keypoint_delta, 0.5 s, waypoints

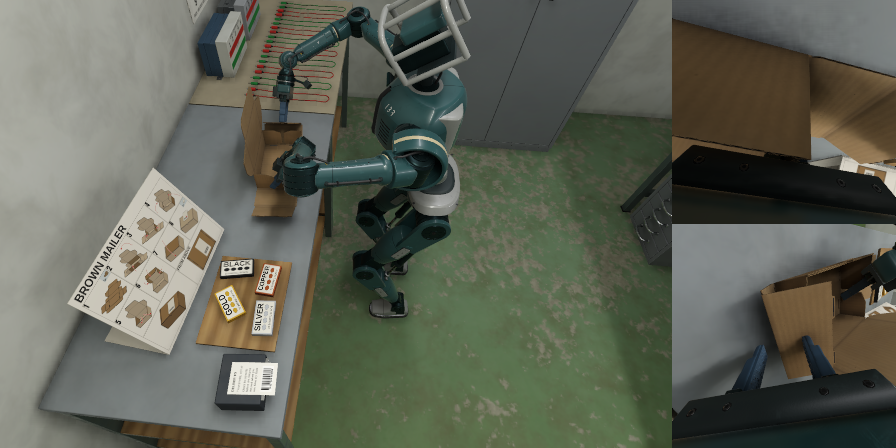R -198 1028 1225, -12 78 -62, -2 -63 -78, 50. L -215 1080 942, -56 83 1, -2 0 -100, 2. Base. Camera 1965, 0 81 58, 100 0 0

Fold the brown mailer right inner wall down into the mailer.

R498494426499509521499512507 L500506500498498503498498494 B500500500
